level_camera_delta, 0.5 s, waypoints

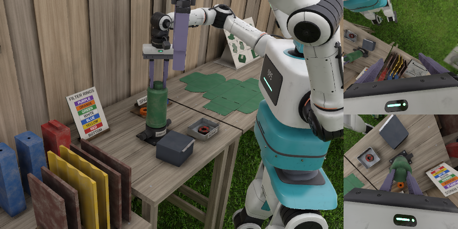R -21 572 1256, 0 100 0, -99 0 -17, 41. L 30 249 721, 0 100 0, 0 0 -100, 128. Base. Camera 822, 3 49 87, 100 -6 0

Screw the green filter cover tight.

R501500500500636500490 L500500500 B500500500
